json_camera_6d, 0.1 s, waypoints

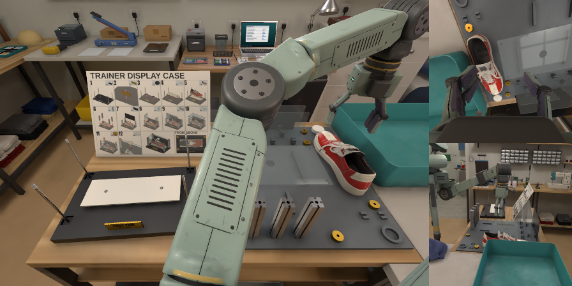R 368 -54 551, -1 76 65, -98 -14 16, 90. Base. Head -29 41. Camera 535, 0 -75 -66
{"arm": {"position": [0.368, -0.054, 0.551], "rotation": [-0.211, 0.630, -0.747, -0.977, -0.141, 0.157], "gripper": 0.090}, "base": [0.000, 0.000, 0.000], "head": [-0.499, 0.722]}

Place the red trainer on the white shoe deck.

{"arm": {"position": [0.418, -0.053, 0.565], "rotation": [-0.151, 0.645, -0.749, -0.988, -0.096, 0.117], "gripper": 0.090}, "base": [0.000, 0.000, 0.001], "head": [-0.488, 0.721]}
